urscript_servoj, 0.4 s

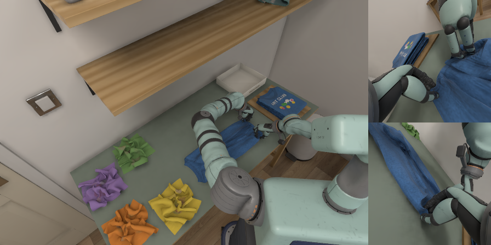R joints 61 28 -60 89 68 -57 23, 510 45 795, 4 8 -100, 50 86 9, 11, tips 13 28 105, 18 50 106, 3 54 105. L joints 81 39 -85 60 123 -48 -25, 616 108 794, -3 7 -100, -44 89 7, 10, tips 12 -27 105, 18 -49 106, 3 -50 106. Torso joints 217. Base. Camera -142 307 1720, 61 12 -78, 10 -99 -7
servoj([1.0601, 0.4930, -1.0556, 1.5506, 1.1805, -0.9934, 0.4080]) # right
rq_move(219) # right
set_thumb([0.013, 0.028, 0.105]) # right
set_index([0.018, 0.050, 0.106]) # right
set_middle([0.003, 0.054, 0.105]) # right
servoj([1.4083, 0.6816, -1.4842, 1.0552, 2.1444, -0.8322, -0.4420]) # left
rq_move(225) # left
set_thumb([0.012, -0.027, 0.105]) # left
set_index([0.018, -0.049, 0.106]) # left
set_middle([0.003, -0.050, 0.106]) # left
set_torso([0.217])
set_base([0.000, 0.000, 0.0000])

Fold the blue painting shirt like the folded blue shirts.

servoj([1.0647, 0.4833, -1.0586, 1.5350, 1.1830, -0.9953, 0.4067]) # right
rq_move(255) # right
set_thumb([0.013, 0.036, 0.105]) # right
set_index([0.018, 0.039, 0.105]) # right
set_middle([0.003, 0.057, 0.106]) # right
servoj([1.4033, 0.6856, -1.4798, 1.0548, 2.1467, -0.8334, -0.4493]) # left
rq_move(253) # left
set_thumb([0.012, -0.039, 0.104]) # left
set_index([0.018, -0.039, 0.104]) # left
set_middle([0.003, -0.039, 0.105]) # left
set_base([0.000, 0.000, -0.0002])
